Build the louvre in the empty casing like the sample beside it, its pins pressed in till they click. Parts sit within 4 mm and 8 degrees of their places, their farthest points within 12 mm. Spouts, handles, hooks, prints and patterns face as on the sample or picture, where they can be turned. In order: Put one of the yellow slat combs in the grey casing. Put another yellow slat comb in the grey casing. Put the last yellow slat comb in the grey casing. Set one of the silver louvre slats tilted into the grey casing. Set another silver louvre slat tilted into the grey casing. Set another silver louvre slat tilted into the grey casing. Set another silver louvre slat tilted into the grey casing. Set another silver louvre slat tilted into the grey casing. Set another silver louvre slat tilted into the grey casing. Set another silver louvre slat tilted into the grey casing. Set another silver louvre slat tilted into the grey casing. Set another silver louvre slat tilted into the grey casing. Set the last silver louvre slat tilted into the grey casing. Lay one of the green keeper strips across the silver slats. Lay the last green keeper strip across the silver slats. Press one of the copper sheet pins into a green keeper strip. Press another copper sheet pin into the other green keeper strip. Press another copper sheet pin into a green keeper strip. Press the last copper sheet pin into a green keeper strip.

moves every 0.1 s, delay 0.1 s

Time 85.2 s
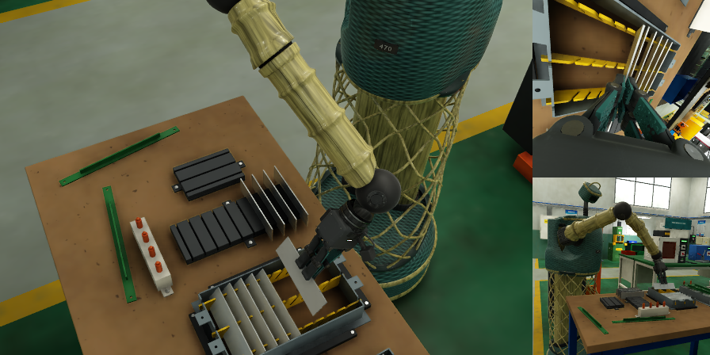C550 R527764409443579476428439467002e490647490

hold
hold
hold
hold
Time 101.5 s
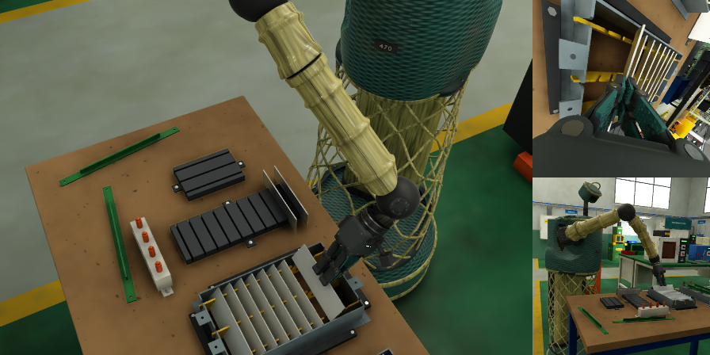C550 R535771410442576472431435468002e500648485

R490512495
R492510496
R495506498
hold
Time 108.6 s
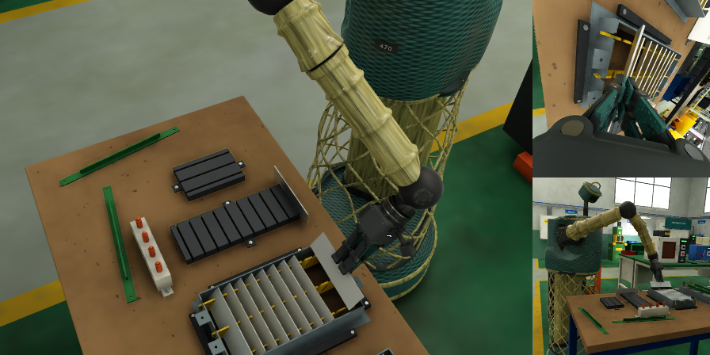C550 R546766415441576475431436468002e508643484

R496506498500499500500
R495507497
R492510496498498500500
R489513497497498499500
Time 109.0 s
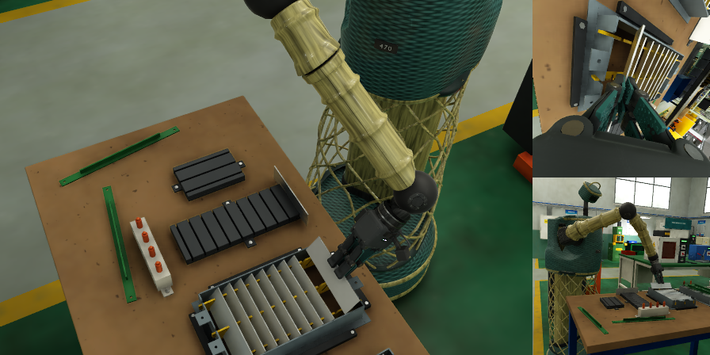C550 R543769414441576474431436467002e507645484

R488514497
R489514495
R490513495500499500500
R491511496
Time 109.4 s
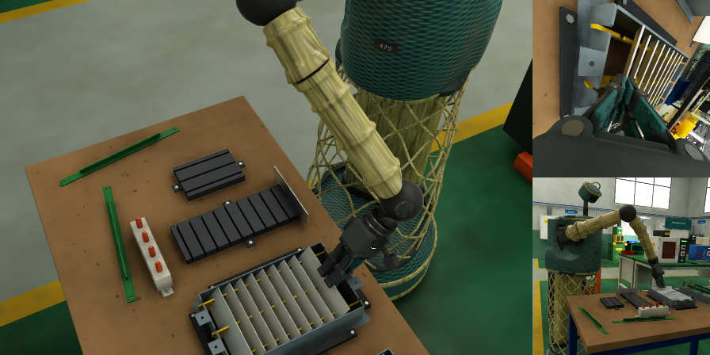C550 R538776412442576472431436468002e504648483

R495506498
hold
hold
R500500500500500500510
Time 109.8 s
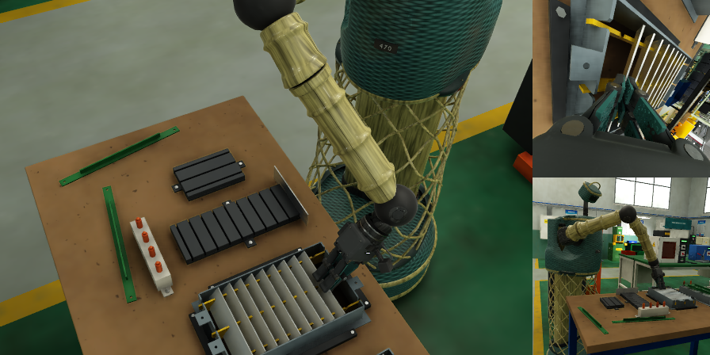C550 R536778411442576471431435467002e503650483

R500500500500500500503
R501499500
R506493503
R510486507500500499500
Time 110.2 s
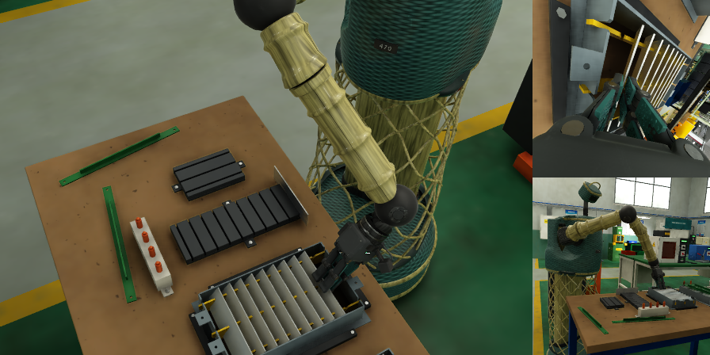C550 R537777411442576471431435467008e503650483

R511479518502500497500
R508476531503500494503
R497482542505501490500
R487491548507501486500
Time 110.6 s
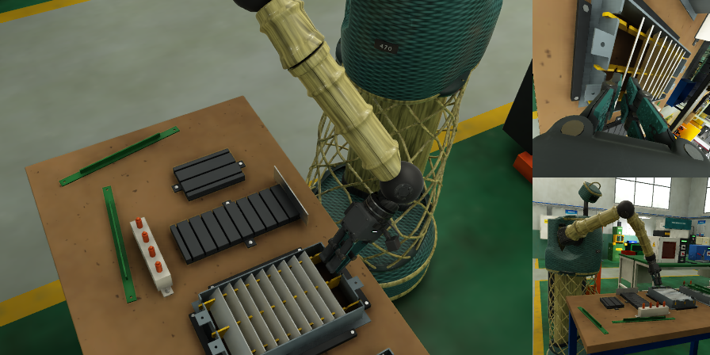C550 R541769421447581473427441465011e500643487

R481497549508500485500
R480500550508500485503
R480501550508501485500
R479500550508501485500
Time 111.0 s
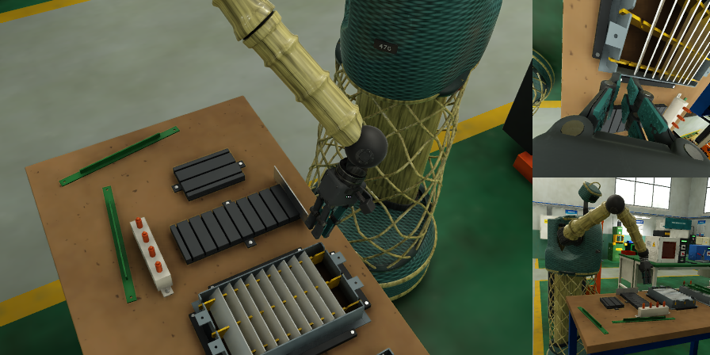C550 R533767442466592482416462460014e477639502

R479500550509500485500
R479500550509500485504e445513551
R480502547508500486500
R483504542507500487500
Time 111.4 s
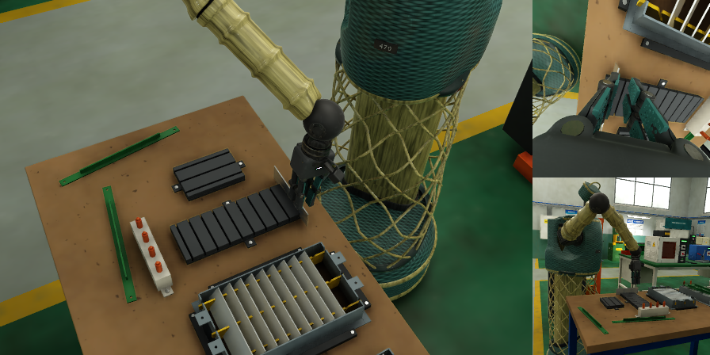C550 R524767463487599493411486457018e453642522

R488506531505501491500
R493508518504501495500
R497506507502500498500
hold
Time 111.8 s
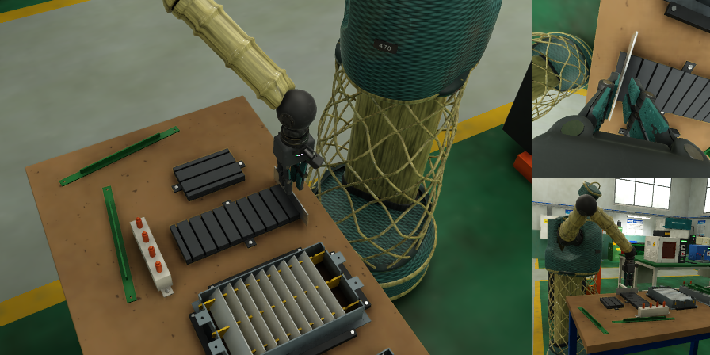C550 R519770475499600499410499457018e440647537

R501500501
hold
R500501500
R500506500
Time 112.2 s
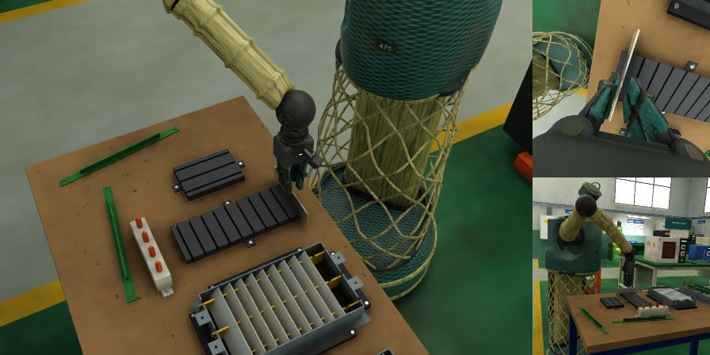C550 R519770475499600499410499457018e440648538

R501511500501500499500
R501512500
R500511500
R500506500
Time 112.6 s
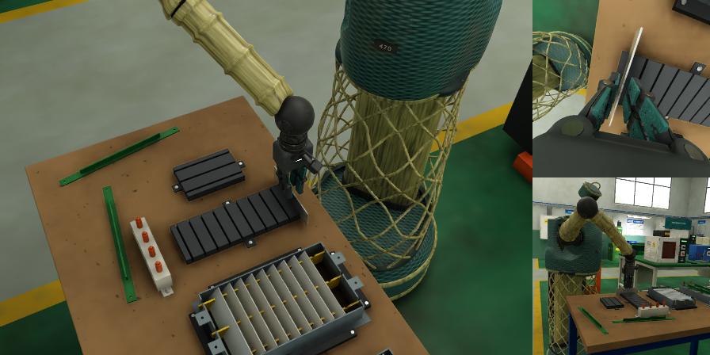C550 R519775475500600500410500457018e440650536

hold
hold
R500500500500500500482
hold
hold
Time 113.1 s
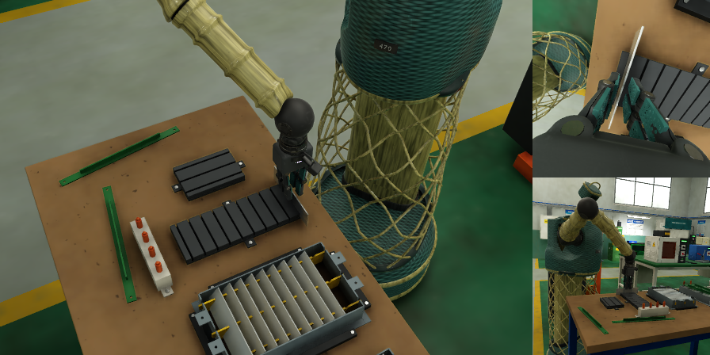C550 R519776475500600500410500457018e440651535

hold
hold
hold
R501496500
R501491500
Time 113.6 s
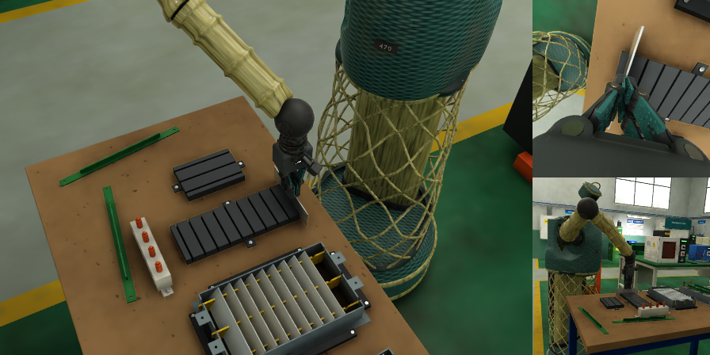C550 R519776475500600500410500457002e440651535

R500483500
R500474500
R505470492499500503500
R513472479497500507500
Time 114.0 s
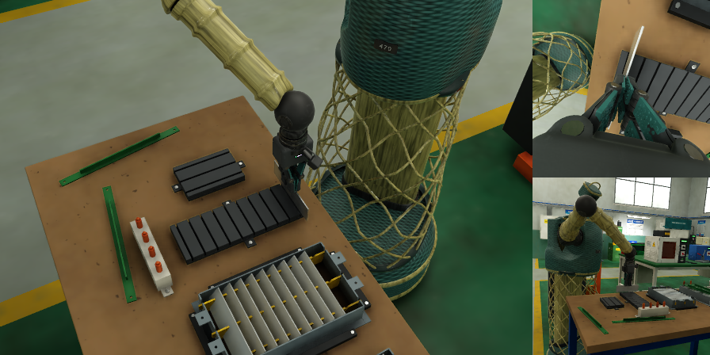C550 R519769475500600500410500457002e440647539

R521481467496500511500e534479464
R526493459495500513500
R528500456494500514500
R527502456493500515500
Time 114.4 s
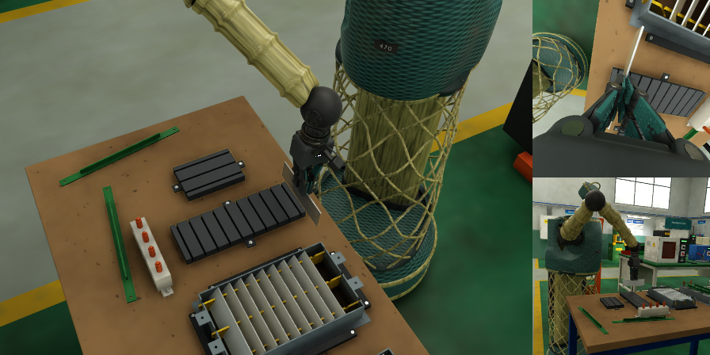C550 R527760462486599495411485458002e454638525

R528502456492500515500
R528502456492500514500
R527503456493500514500
R527503456493500515500
